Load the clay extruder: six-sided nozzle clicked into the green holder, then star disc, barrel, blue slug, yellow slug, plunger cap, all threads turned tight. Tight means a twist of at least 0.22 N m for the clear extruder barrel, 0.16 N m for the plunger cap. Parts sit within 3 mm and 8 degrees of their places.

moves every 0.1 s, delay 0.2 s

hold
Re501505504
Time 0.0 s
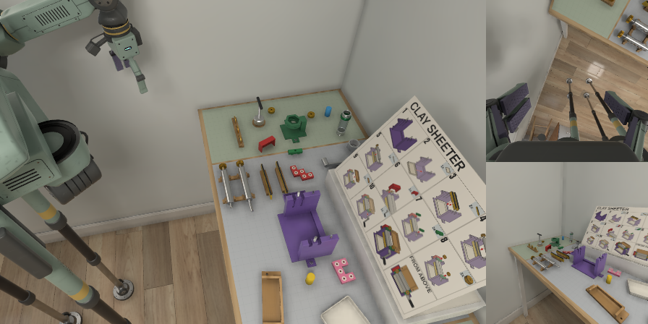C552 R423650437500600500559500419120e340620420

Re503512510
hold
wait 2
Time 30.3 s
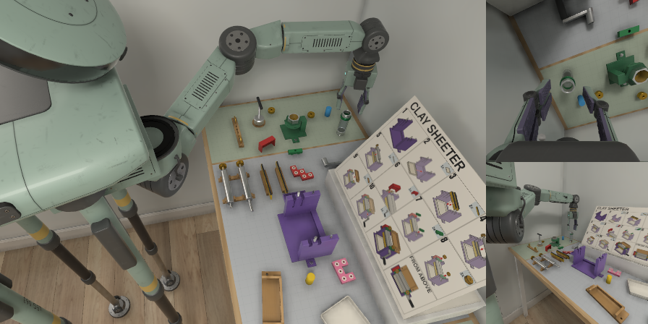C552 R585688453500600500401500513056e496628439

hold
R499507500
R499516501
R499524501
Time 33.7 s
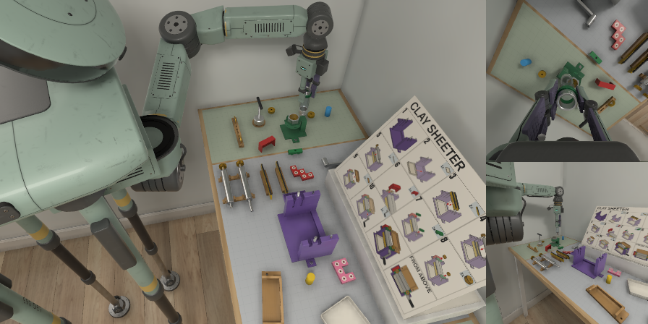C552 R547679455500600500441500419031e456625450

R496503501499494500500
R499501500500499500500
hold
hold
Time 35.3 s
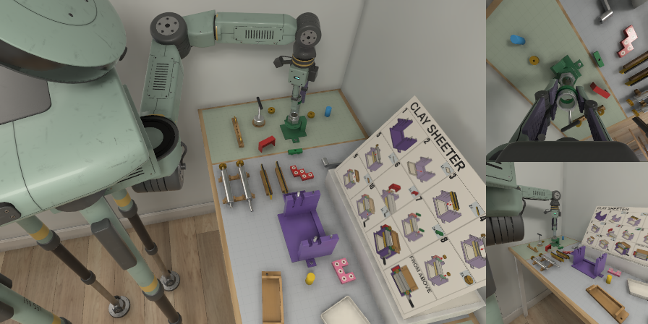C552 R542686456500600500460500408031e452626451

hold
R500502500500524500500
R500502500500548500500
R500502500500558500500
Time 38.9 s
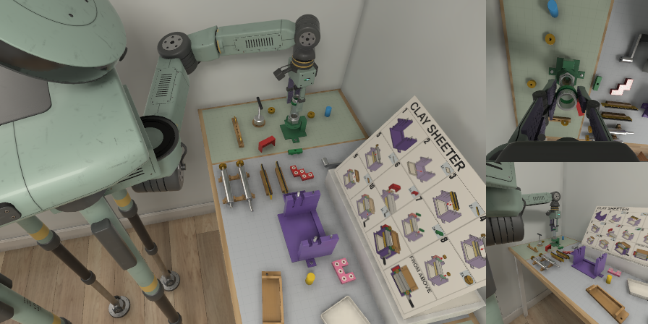C552 R542687456500600500547500412040e453642455

R500500500500443500500
R500500500500443500500
R500500500500443500500
R500500500500442500500
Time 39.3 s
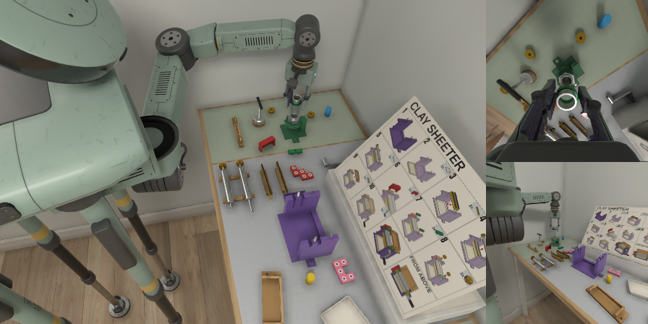C552 R542687456500600499597500477040e452638454

R500500500500442500500
R500500500500442500500
R500500500500443500500
R500500500500443500500
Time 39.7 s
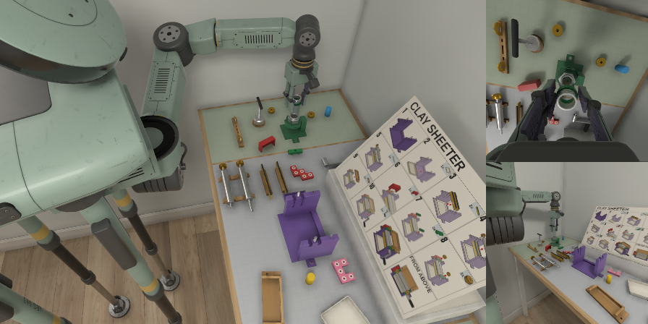C552 R542687456500600500587500550040e452634453

R500500500500442500500
R500499500500443500500
R500500500500443500500e500498500
R500500500500443500500
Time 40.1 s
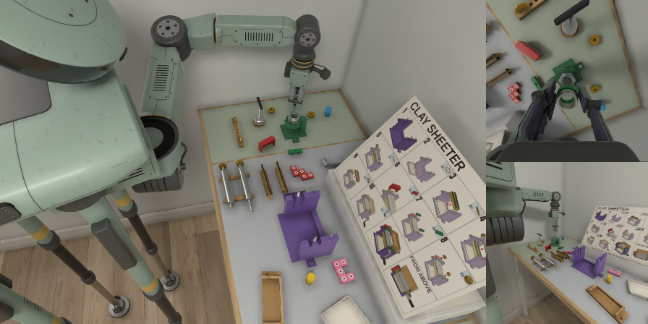C552 R542687456500600500509500600040e451627451

R500501500500442500500e500502501
R500499500501443500500e500504501
R500500500500443500500
R500500500500442500500e500500500
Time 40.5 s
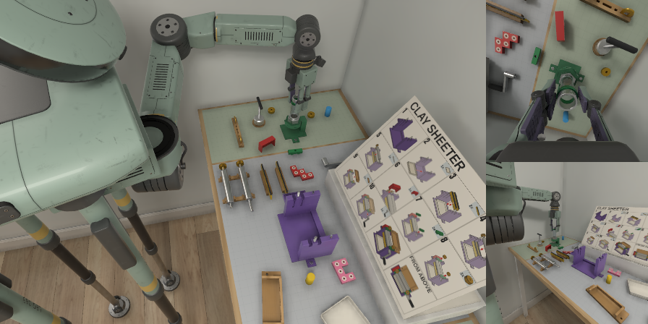C552 R542687456500600500430500572040e451628451

R500500500500442500500e500500500
R500500500500443500500e500497499
R500500500500443500500e500502501
R500500500500443500500
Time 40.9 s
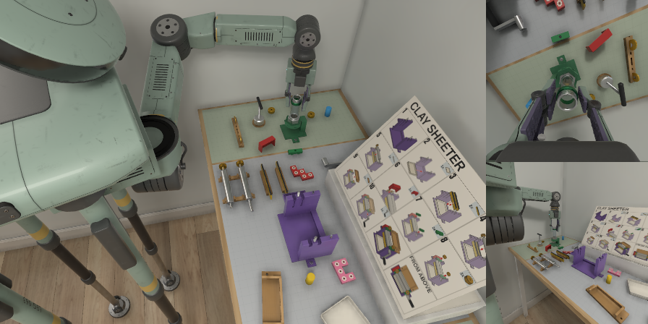C552 R542687456500600500400500494040e451627451

R500501500500442500500e500493497
R500499500500443500500
R500500500500446500500
R500499500500467500500
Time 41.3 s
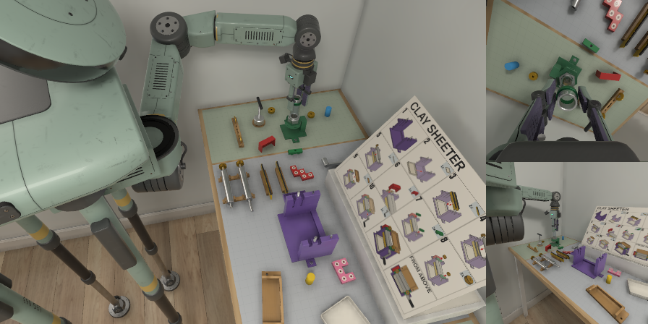C552 R542687456500600500431500427040e452626450

R500500500500488500500
hold
hold
R500500500500507500490
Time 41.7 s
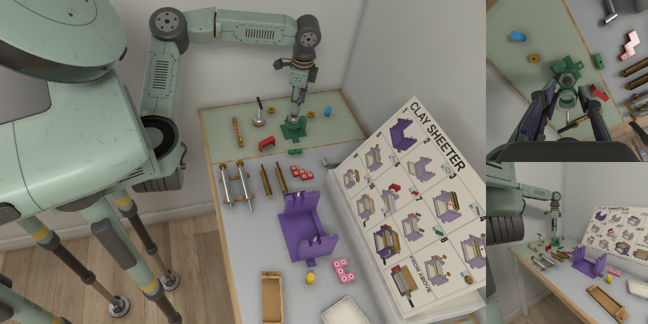C552 R542687456500600500466500406040e452622449

R500500500500516500500
R500500500500533500500
R500500500500549500500
R500500500500555500500
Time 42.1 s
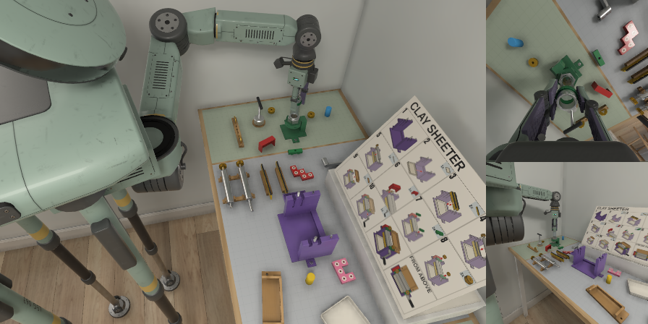C552 R542687456500600500442500418032e452624450

R500500500500556500500
R500500500500557500497e501517506
R500500500500558500500
R500500500500557500500
